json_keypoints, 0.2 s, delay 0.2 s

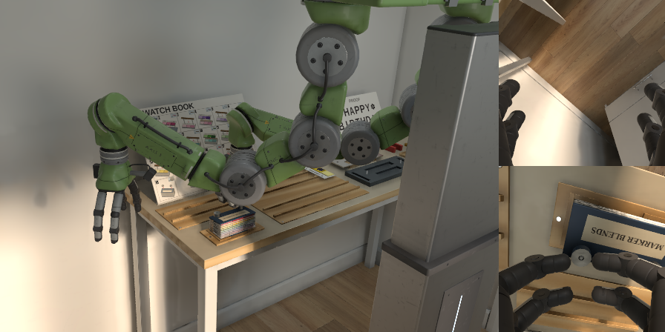R 450 139 61, 6 2 -100, -31 95 0, 18, tips 18 -17 131, 18 17 130, -18 17 130, -18 -17 130. L 382 509 143, 0 0 -100, -72 69 0, 126, tips 18 72 147, 18 -72 147, -18 -71 147, -18 71 147. Base. Camera -591 863 711, 74 -55 -39, -58 -82 4
{"right": {"points": [443.0, 136.9, 180.8, 456.4, 121.0, 61.1, 444.5, 157.6, 61.1], "thumb": [18.2, -17.3, 130.6], "index": [18.4, 17.2, 130.4], "middle": [-18.4, 17.0, 130.3], "ring": [-18.4, -16.9, 130.4]}, "left": {"points": [381.6, 510.0, 263.4, 328.8, 559.8, 143.2, 434.5, 459.0, 143.7], "thumb": [18.4, 71.7, 146.6], "index": [18.4, -71.8, 146.8], "middle": [-18.4, -71.1, 146.7], "ring": [-18.4, 71.3, 146.9]}, "base": [0.0, 0.0, 0.000]}

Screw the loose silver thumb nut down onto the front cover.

{"right": {"points": [437.8, 143.0, 181.2, 458.7, 142.3, 61.5, 423.8, 158.3, 61.5], "thumb": [18.2, -17.9, 130.8], "index": [18.4, 17.8, 130.5], "middle": [-18.4, 16.6, 130.2], "ring": [-18.4, -17.0, 130.3]}, "left": {"points": [381.6, 510.0, 263.4, 328.7, 559.9, 143.3, 434.4, 459.1, 143.6], "thumb": [18.4, 71.7, 146.7], "index": [18.4, -71.7, 146.9], "middle": [-18.4, -70.8, 146.8], "ring": [-18.4, 71.2, 147.0]}}
